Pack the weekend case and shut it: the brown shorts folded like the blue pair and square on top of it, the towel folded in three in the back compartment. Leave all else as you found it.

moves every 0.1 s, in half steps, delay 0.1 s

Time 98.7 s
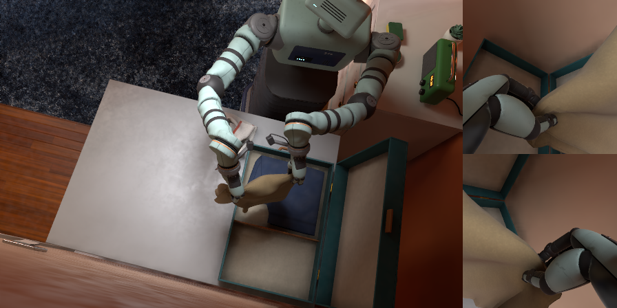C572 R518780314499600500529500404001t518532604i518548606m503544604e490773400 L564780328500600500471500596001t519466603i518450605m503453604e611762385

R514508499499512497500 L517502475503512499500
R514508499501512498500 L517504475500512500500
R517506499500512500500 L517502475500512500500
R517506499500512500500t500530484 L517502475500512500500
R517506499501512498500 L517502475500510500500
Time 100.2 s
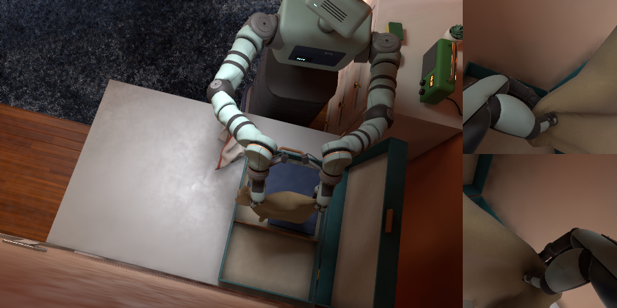C572 R535783310500600500494500400001t517532604i518548606m502544604e498772396 L583783308501600500505500600001t520465603i518450605m503453604e628768378

R519506500498512499500 L516502477500514500500
R519506500500512500500 L515502476499512502500
R518506501501512498500 L517504475499512502500
R520506503501512498500 L517504475500512500500
R516508500500512500500 L515506476500512500500
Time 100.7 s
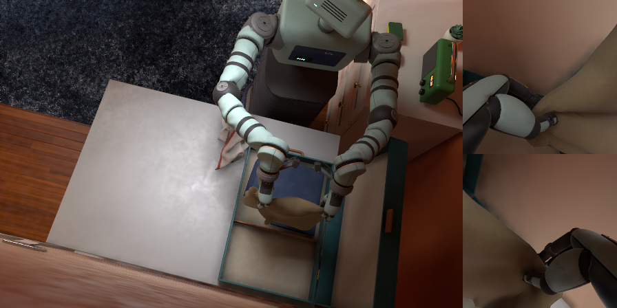C572 R541784310500600500482500402001t517532604i518548606m502544604e503771394 L589784302501600500517500599001t520465603i518450605m503454604e631768377

R513510501500512500500 L511508478500512500500
R511516502498508499500 L508512484500508500500
R506522501498504499500 L505518489500506500500t497473485
R502528501 L502526492
R502532501 L501530494
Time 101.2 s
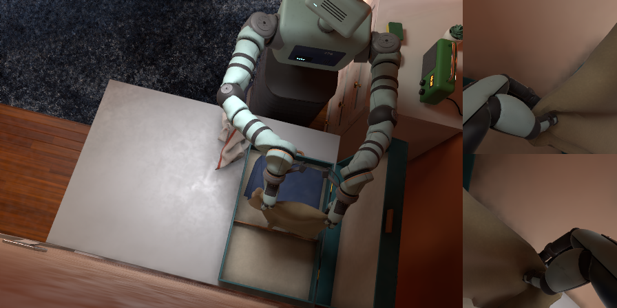C572 R544788309500600499474499403001t517532604i518548606m502545604e506771393 L592787297501600500525500597001t520465603i518450606m503454604e631768377

R502534501 L501534494
R499532502 L500534496
R497528501 L498530499
R496526502 L496526500
R498522503 L496524500
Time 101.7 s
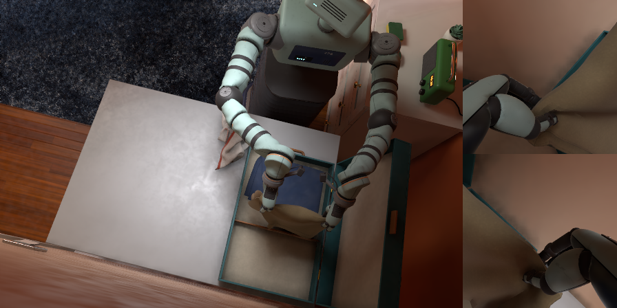C572 R545796308500600499475499403001t517532604i518548606m502545604e505776393 L592795296501600500525500597001t520465603i518450606m503454604e633773376

R496518502 L497518501
R498512503 L498512499
L498506499
hold
hold
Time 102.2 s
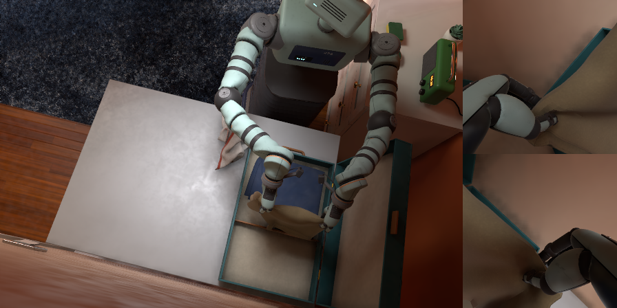C572 R545798308500600499475499403001t517532604i518548606m502545604e505778393 L592798296501600500525500597001t520465603i518450606m503454604e634776376

hold
hold
R495502501
R493502503
hold
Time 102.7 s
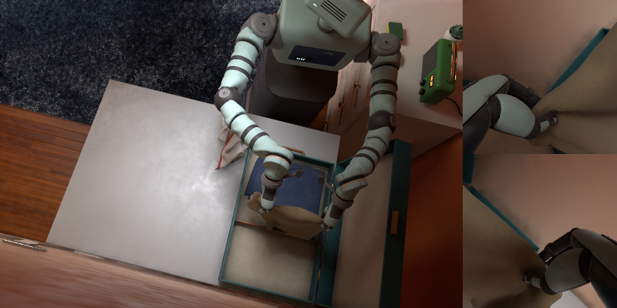C572 R544798308500600499475499403001t517532604i518548606m502545604e505778393 L592798296501600500525500597001t520465603i518450606m503454604e634776376

hold
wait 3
Le522528495
Le511540497
L498502499e507538500
Le506534501
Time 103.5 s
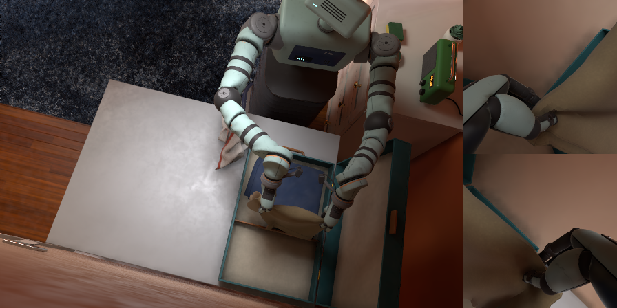C572 R544798308500600499475499403001t517532604i518548606m502545604e504778393 L592798296501600500526500597001t520465603i518450606m503454604e632779376

Le504532500
Le503528502
Le503522502
hold
R494502506
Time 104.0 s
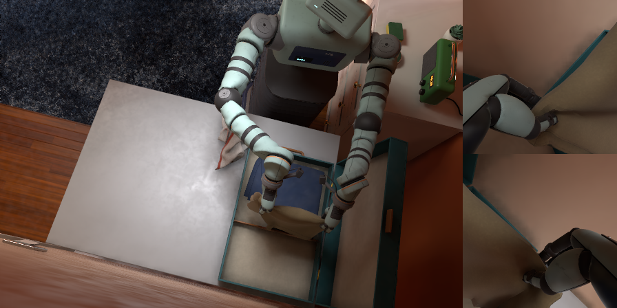C572 R545798308500600500475499403001t517532604i518548606m502545604e504778393 L592798296500600500526500597001t520465603i518450606m503454604e624784378

hold
hold
hold
hold
hold
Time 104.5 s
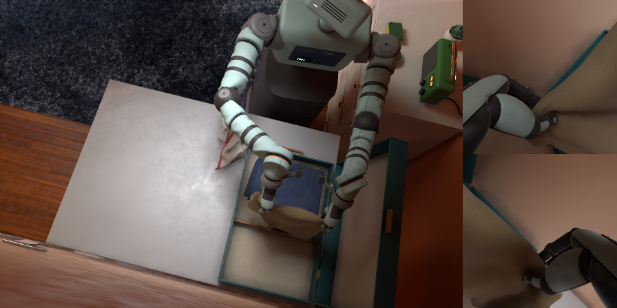C572 R544799308500600499475499403001t517532604i518548606m502545604e504778393 L592798296501600500525500597001t520465603i518450606m503454604e624784378

hold
hold
hold
hold
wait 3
R500502504 L500500500 B500499500
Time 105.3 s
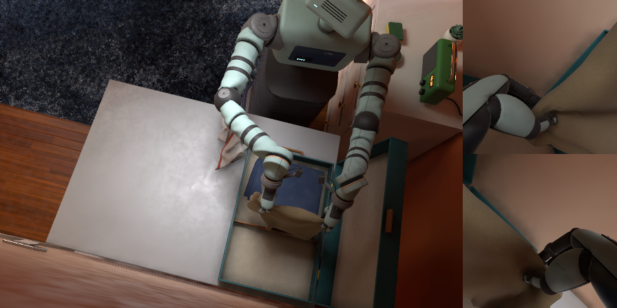C572 R544799308500600499475499403001t517532604i518548606m502545604e504778393 L592798296501600500525500597001t520465603i518450606m503454604e624784378

R505502503 L505500499 B500497500
R509502501 L510500499 B499494500
R513502501 L513500498 B499491500
R515502502 L515500498 B499489500
R519502500501500498500 L521500496 B499487500
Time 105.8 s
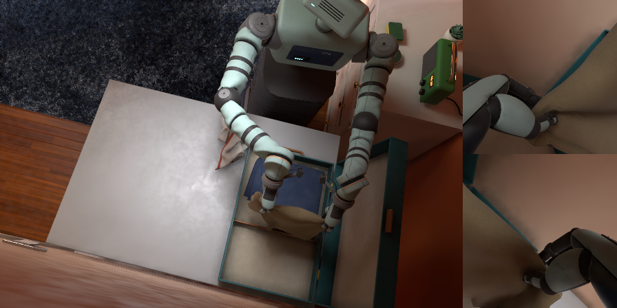C572 R545798308500600499475499403001t517532604i518548606m502545604e504778393 L592798296501600500525500597001t520465603i518450606m503454604e623785379

R524502498 L525502497 B499486500
R523502500 L525500497 B499486500
R525502501 L524500496 B499486500
R522500502 L524500496 B499487500
R520500503 L520500498 B499488500
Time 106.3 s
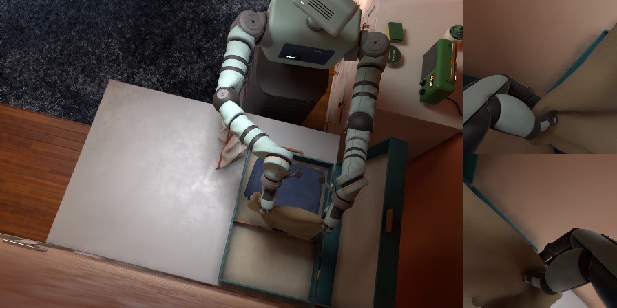C572 R545799308500600500475500403001t517532604i518548606m502545604e503777392 L592798296501600500525500597001t520465603i518450606m503454604e619786379

R515502502 L516500500 B499490500
R511502505 L512500500 B499493500
R507502504 L507502500 B500495500
hold
hold
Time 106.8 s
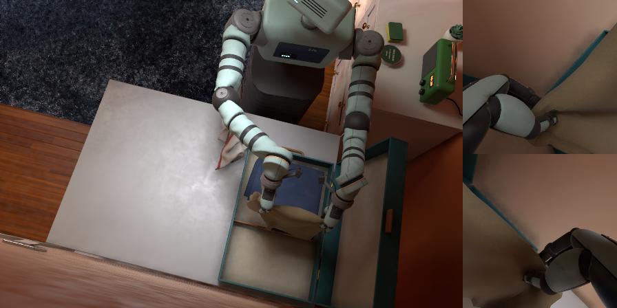C572 R544799308500600500475500403001t517532604i518548606m502545604e502776392 L592798296501600500525500597001t520465603i518450606m503454604e617787380

hold
L498498503
hold
hold
hold
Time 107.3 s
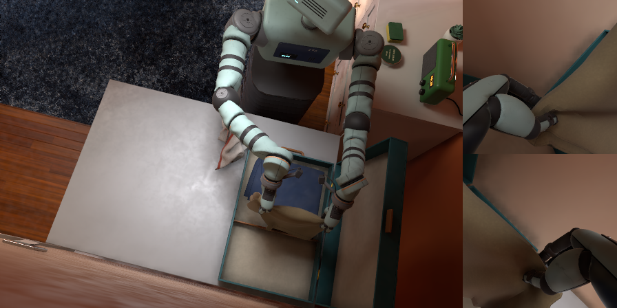C572 R544799308500600500475500403001t517532604i518548606m502545604e502776392 L592798296501600500525500597001t520465603i518450606m503454604e617787379

hold
hold
L498498503
hold
R496502507
hold
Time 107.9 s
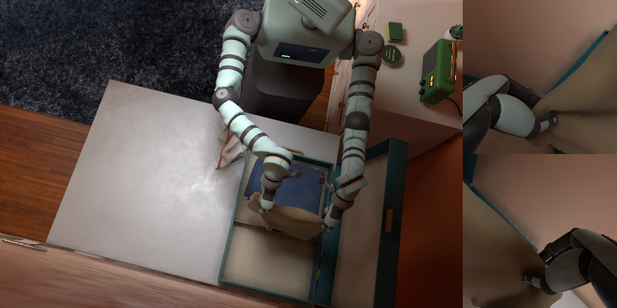C572 R544799308500600500475500403001t517532604i518548606m502545604e502776392 L592798296501600500525500597001t520465603i518450606m503454604e617787379

hold
hold
L498500503
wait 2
R495502501 L495502497
R491502495 L492504490
R492504493 L491504488
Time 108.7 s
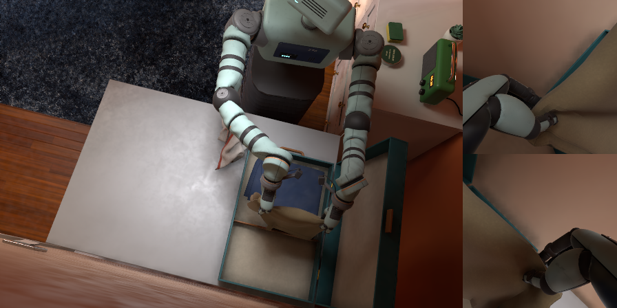C572 R544799307500600500475500403001t517532604i518548606m502545604e503776392 L592798295501600500525500597001t520465603i518450606m503454604e617786379

R492508493 L493506489499500502500
R494512499 L494510491
R497516505 L495514497
R497520512 L496518507
R499522518 L499522513
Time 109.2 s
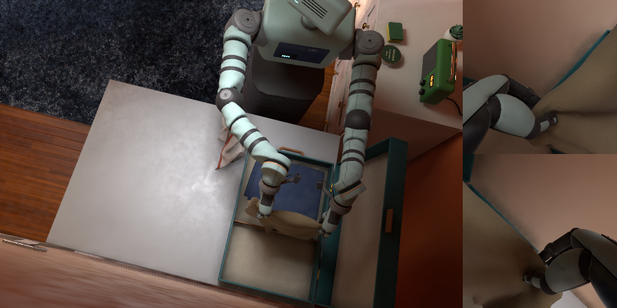C572 R543802305500600500475500403001t517532604i518548606m502545604e505776392 L591801292500600500525500597001t520465603i518450606m503454603e616782379

R500524523 L502524520
R502524524 L503524523
R502524524 L504524521
R503524525 L504524521
R502524524 L503524523
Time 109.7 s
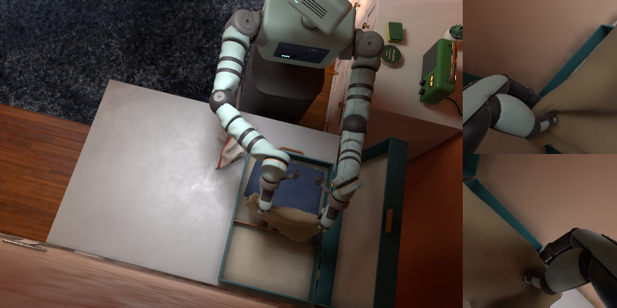C572 R544808309500600500475500403001t517532604i518548606m502545604e500781393 L592807297500600499525501597001t520465603i518450606m503454603e618795380

R502524524 L503524523
R503524523 L503524523
R503524523 L503524523
R502524524 L503524523
R502522524 L503524523
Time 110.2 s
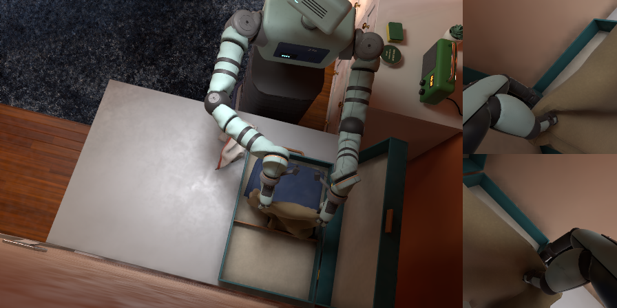C572 R546815315500600500475500403001t517532604i518548606m502545604e495787394 L594814303500600499525501597001t520465603i518450606m503454603e621808384

R502522524 L503524523
R502524524 L503522523
R504522524 L502522524
R503522525 L503522525
R502522524 L504522524
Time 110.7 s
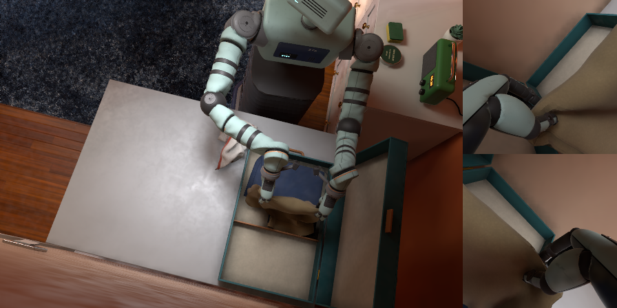C572 R548820321500600500475500403001t517532604i518548606m502545604e492791396 L595820309500600499525501597001t520465603i518450606m503454603e622815387

R502522524 L503522523
R502522524 L503522523
R502522524 L504522524e546528514
R504522524 L503522523e549526511
R504520524 L503520523e548524513
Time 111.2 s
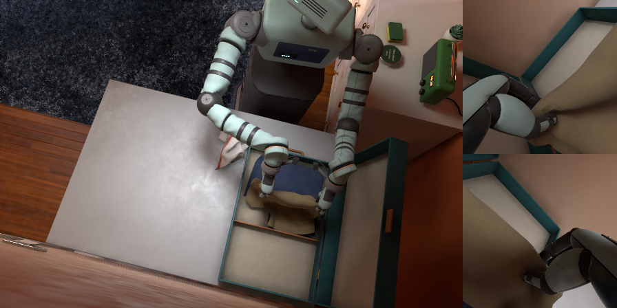C572 R549826327500600500475500403001t517532604i518548606m502545604e490794397 L597826315500600499525501597001t520465603i518450606m503454603e624823391

R502520520 L503520523e544524513
R500518519 L502518520
R500516516 L501514514
R497512512e543492484 L500512512
R498508508 L499508509
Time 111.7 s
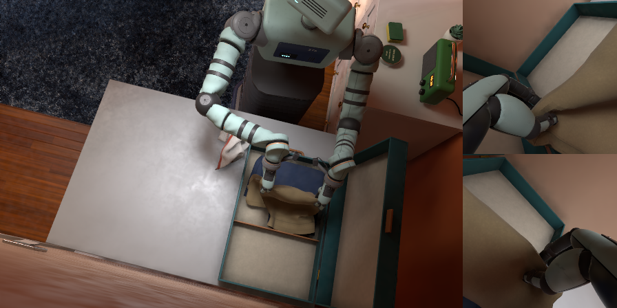C572 R551830332500600500475500403001t517532604i518548606m502545604e488798398 L598830319500600499525501597001t520465603i518450606m503454603e628828394

hold
hold
hold
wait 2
R495502501 L493500503
hold
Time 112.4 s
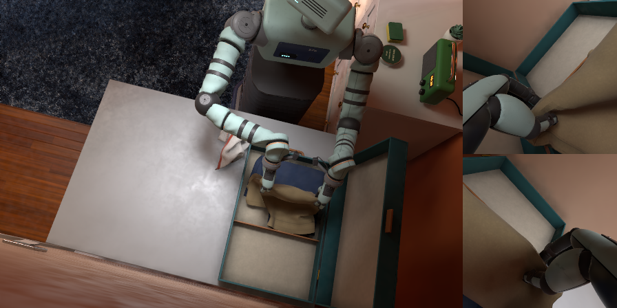C572 R551831332500600500475500403001t517532604i518548606m502545604e488797399 L598831320500600500525500597001t520465603i518450606m503454603e628829395

L495502501
hold
hold
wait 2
R498504508 L499504509
R499506513 L501506514
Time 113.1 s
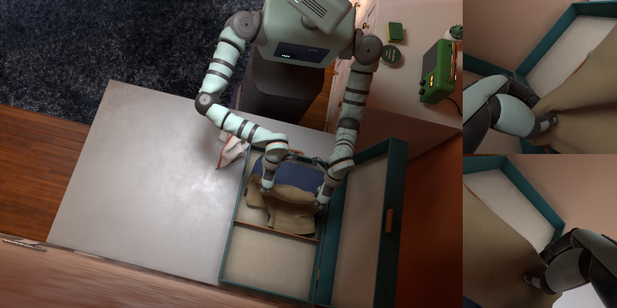C572 R550831332500600500475500403001t517532604i518548606m502545604e488797399 L597831320500600500525500597001t520465603i518450606m503454603e628829395

R501508517 L501508517
R502510520 L502510520
R503512523 L503512523
R503514525 L503512525
R502514527 L504514528
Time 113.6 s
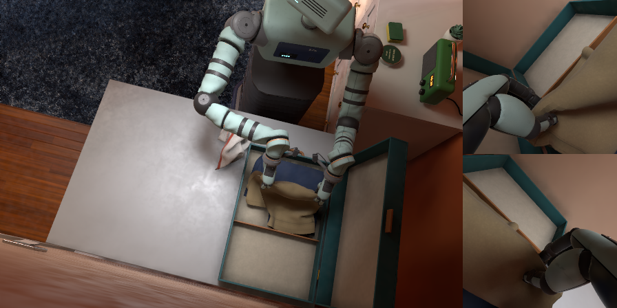C572 R552833337500600500475500403001t517532604i518548606m502545604e486799399 L599833324500600499525501597001t520465603i518450606m503454603e629833398

R501514526500502500500 L504514528
R503514525 L504514528
R503514525500500500500 L505514526e545518518
R502516527 L503514525e548516517
R503516525 L505514526
